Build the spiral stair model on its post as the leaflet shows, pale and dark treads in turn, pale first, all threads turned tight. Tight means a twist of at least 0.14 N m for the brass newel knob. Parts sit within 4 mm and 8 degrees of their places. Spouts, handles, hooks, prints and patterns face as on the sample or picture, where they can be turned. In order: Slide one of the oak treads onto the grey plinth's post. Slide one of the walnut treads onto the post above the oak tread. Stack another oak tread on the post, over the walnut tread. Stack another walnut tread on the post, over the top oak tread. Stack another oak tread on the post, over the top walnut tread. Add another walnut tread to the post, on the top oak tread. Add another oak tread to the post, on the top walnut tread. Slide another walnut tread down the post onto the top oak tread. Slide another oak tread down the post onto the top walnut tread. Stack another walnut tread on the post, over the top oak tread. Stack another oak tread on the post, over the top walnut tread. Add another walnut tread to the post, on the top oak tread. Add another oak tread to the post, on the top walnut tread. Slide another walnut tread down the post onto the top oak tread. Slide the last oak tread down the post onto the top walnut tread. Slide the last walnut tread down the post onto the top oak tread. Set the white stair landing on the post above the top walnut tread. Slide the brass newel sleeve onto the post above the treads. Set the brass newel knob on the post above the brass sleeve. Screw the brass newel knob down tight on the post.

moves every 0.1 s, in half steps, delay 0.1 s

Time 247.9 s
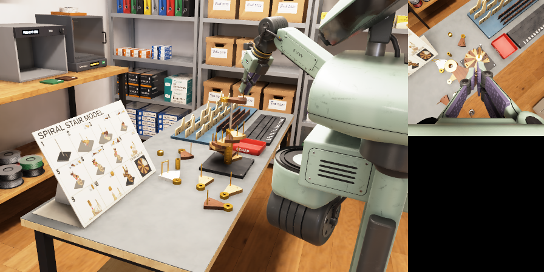C519 R537562559479586545591501542003e596551466

R513486527500538498500e470496516
R511488525500538498500e470498516
R508492522500538500500e471496513
R507492518502536500500e473494511
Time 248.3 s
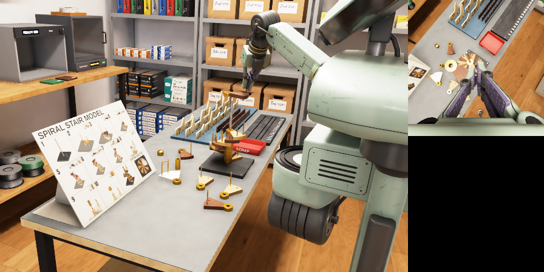C519 R540560564493587549599500514003e589550469

R506494509502530500500e479502512
R503496507500524500500e482504509
R502500502500518500500
R500500500500510500500
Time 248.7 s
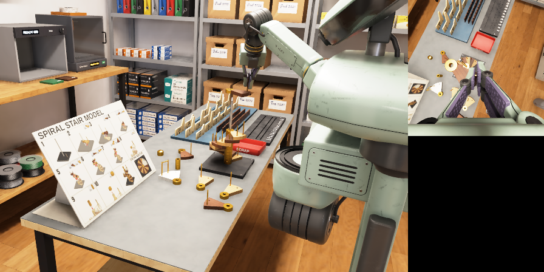C519 R540559566502586550600500495003e585550471

R502498500500504500500
hold
hold
hold
R505504507
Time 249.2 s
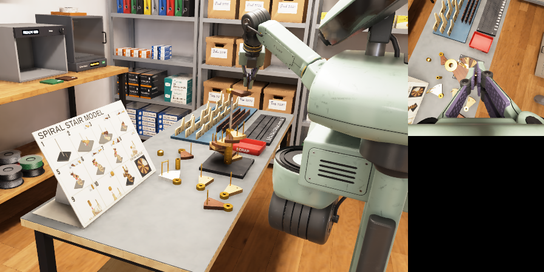C519 R541559566503586550600500493003e585550471

R509510516502496502500
R514516523502494502500
R515520525500494500500
R511524518500496500500
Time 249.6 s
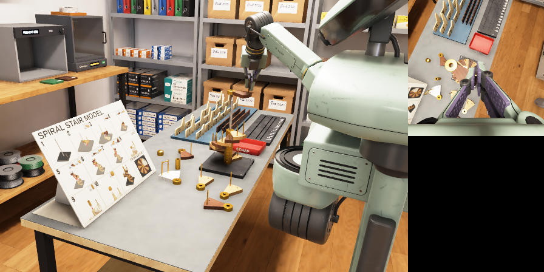C519 R543562571501586550600501497003e585552473

R503524507
R502520500
R500516500
R500514500
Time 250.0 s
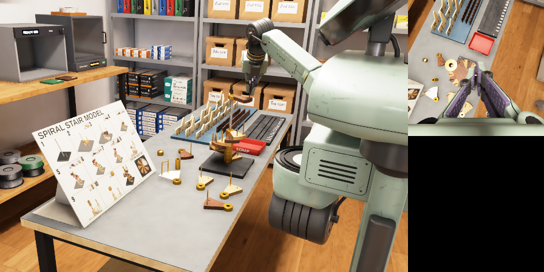C519 R544567572501586551600501497003e587555473

R498512500
hold
hold
hold
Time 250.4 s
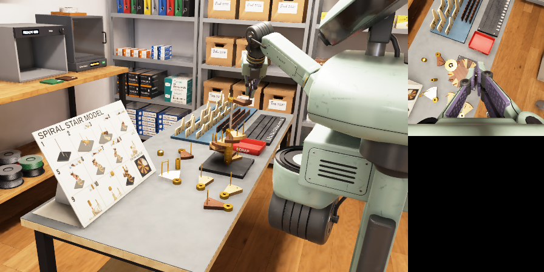C519 R544569572501586550600501497003e588556473

R500508500
R500520500
R500536500
R500546500
R500548500
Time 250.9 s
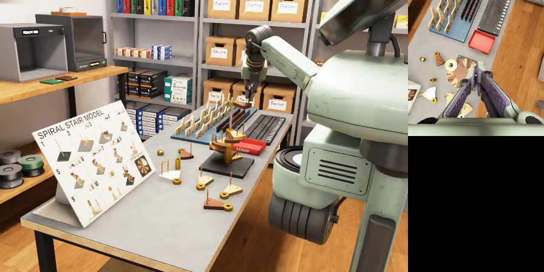C519 R544574571501586551600501497003e591559473

R500542500
R500528500
R500516500
R500508500
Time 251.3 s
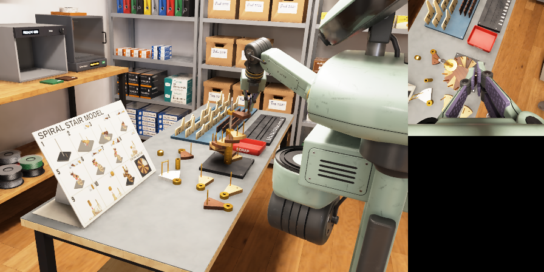C519 R544582572501586551600501497003e593562473

hold
hold
hold
R500502500
R500506498
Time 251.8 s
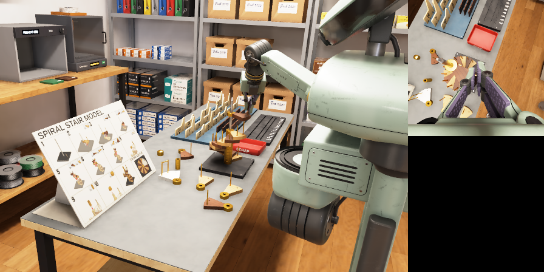C519 R544583572501586550600501497003e593563473

R500510498
R500510500
R500510500
R500510500
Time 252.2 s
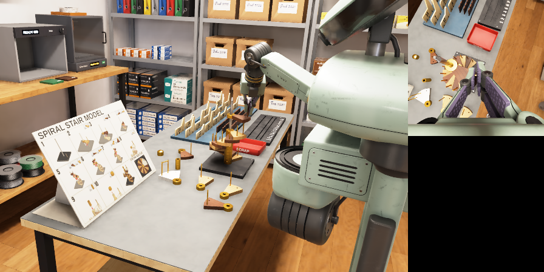C519 R544585571501586550600501497003e594564473

hold
hold
hold
R500510500
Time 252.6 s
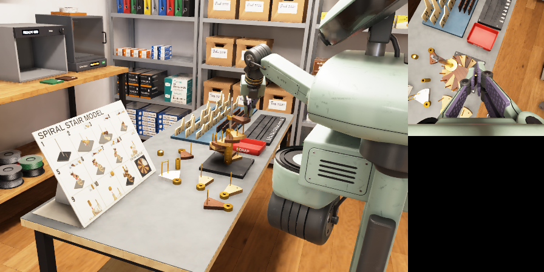C519 R544586571501586550600501497003e594565473

R500520500
R500532500
R500538500
R500536500500498500500
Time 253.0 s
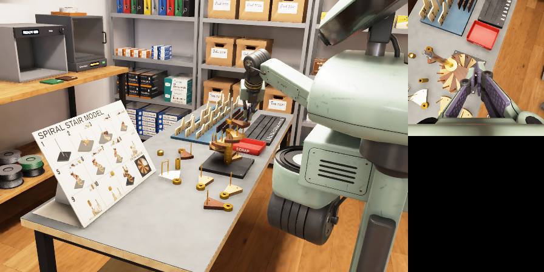C519 R544592571501586551600501497003e596568472

R500528500
R500518502
R500512502500500500510
R500506500500500500506
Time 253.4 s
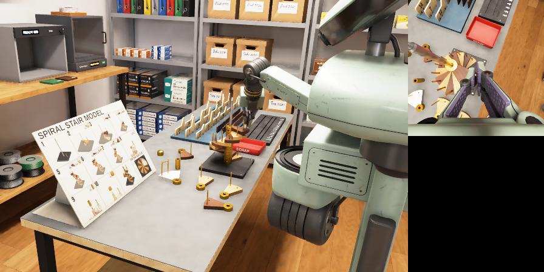C519 R544597572501586551600500498005e596570472

hold
R500500500
hold
hold
R499488494
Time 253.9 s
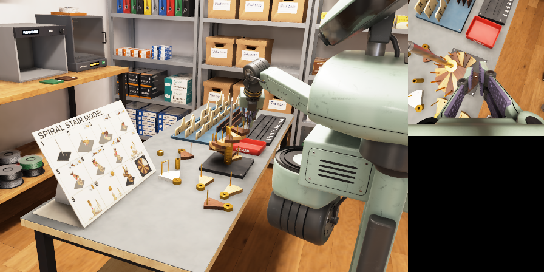C519 R544597572501586551600500498012e596570472

R499474485500500500506
R501460476500498500500
R500454467500496500500
R496466456500486500500
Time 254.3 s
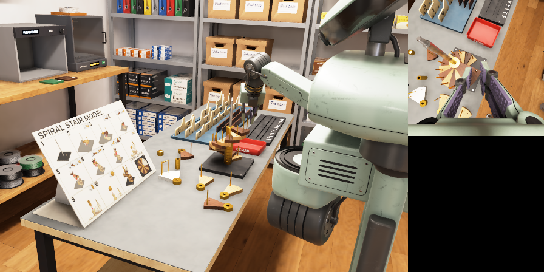C519 R544590567500586551600501500018e598567470

R490486449498474500500
R490500447498468500500
R490506449500464500500
R489512455500462500500
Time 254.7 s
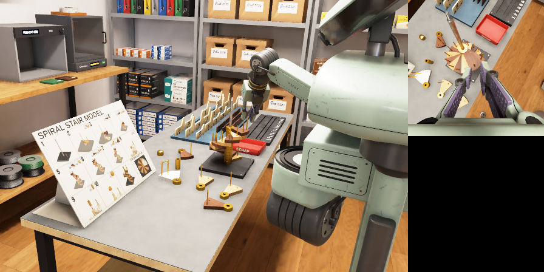C519 R541588556489586550598500522018e606569465

R489516461498460500500
R492518468498460502500
R493520472500462502500
R493524472500464500500
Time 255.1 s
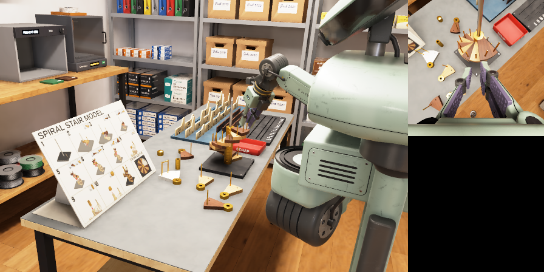C519 R539592548475586544587500549018e612576461

R493528474498464500500
R493530476498462500500
R493534476500460500500
R495538475500462500500
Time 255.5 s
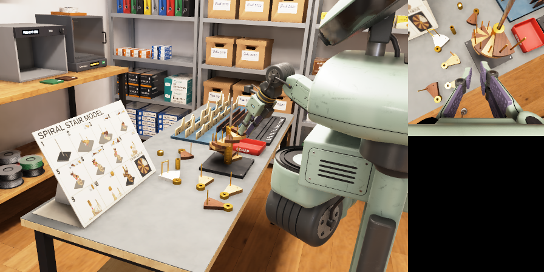C519 R538598543464586535570500572018e614583460

R495542475500462500500
R495546473500462500500
R496550471498464500500
R494556466498464500500
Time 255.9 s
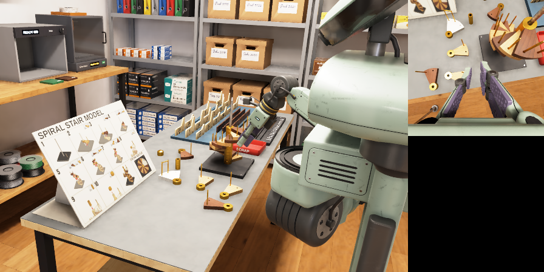C519 R537608537455586524547500588018e616592458

R493560466500464500500
R493556466500468500500
R494548470500476500500
R496534481500484498500
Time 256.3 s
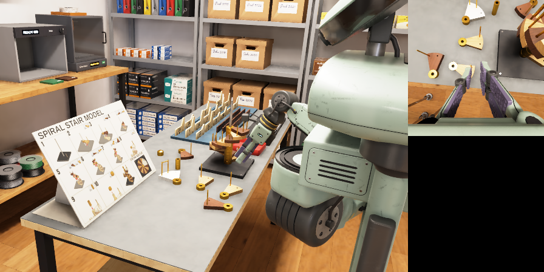C519 R535620529451586513525500597018e617601455

R498522489500490498500
R499510496
hold
hold
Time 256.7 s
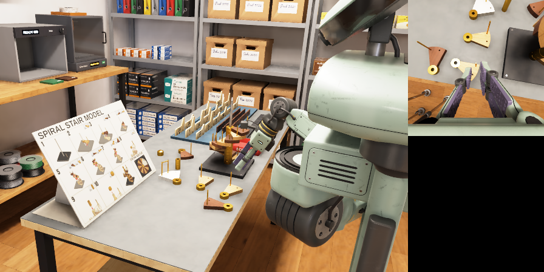C519 R535623528451587511521499598018e617603455

hold
R496508501
R487522504
R478538506498498500500
R473546505e484530509
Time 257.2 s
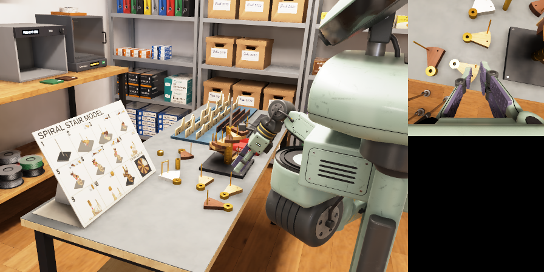C519 R532628529451587510520500598018e616605456

R475542505
R481534504
R487524504
R491514502
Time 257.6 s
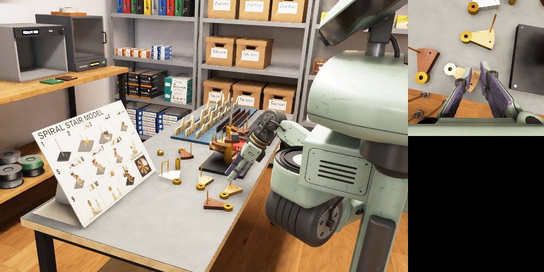C519 R528636530451587510520500598018e613609457

R496508501
hold
hold
R500500498500500500482
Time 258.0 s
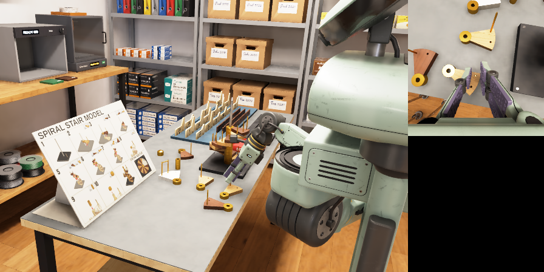C519 R527637530451587510520500598018e613610457

hold
R500500500
hold
hold
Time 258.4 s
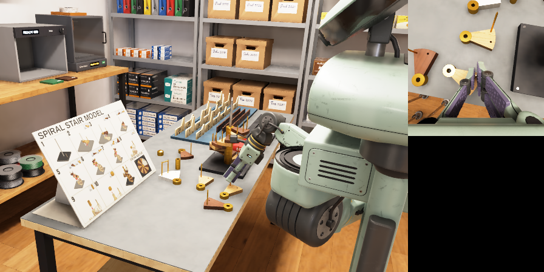C519 R527637530451587510520500598003e613610457

hold
hold
hold
R500486500
R500472500500502500500
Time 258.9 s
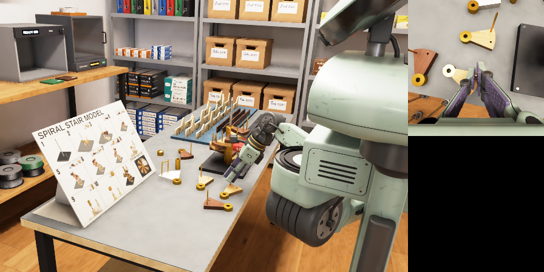C519 R527636530451587510520500598003e613609458

R499460504500512500500
R496452509500522502500
R494436519500530502500
R496420530500534500500
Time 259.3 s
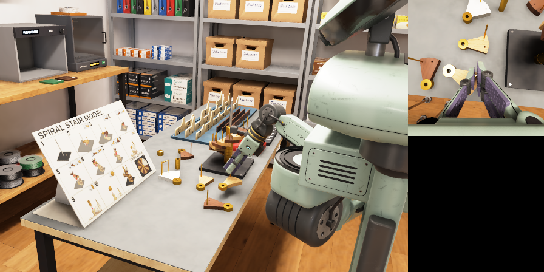C519 R526625532453586517534500594003e613603459

R498410538500536500500
R502406543500538500500
R507404548500538500500
R512404551502536500500
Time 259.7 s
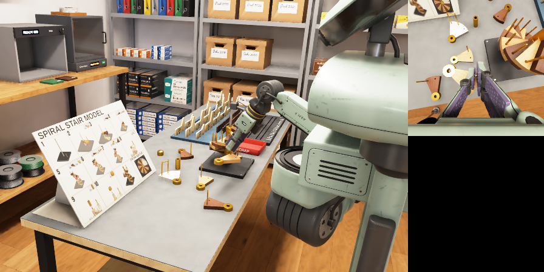C519 R527605541460587529559500581003e610588464

R518408553502536500500
R522408555500538500500
R526408556500538500500
R527412556502536500500
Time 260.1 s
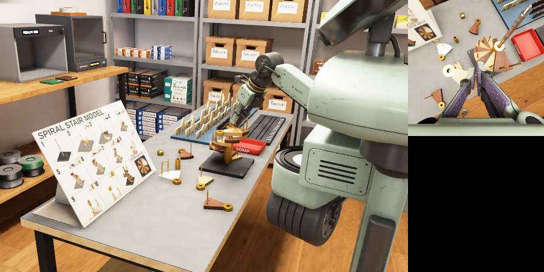C519 R532585553469587539579501562003e603573468

R533412558502538500500
R536418556500538500500
R534426554500536500500
R533434549502534498500
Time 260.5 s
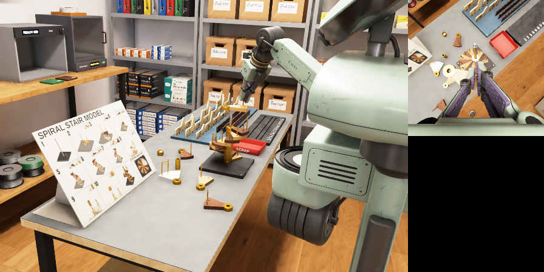C519 R539567565480587545592501538003e593559471

R527448540502530498500
R519466528502526500500
R513482517502518500500
R507494507500510498500
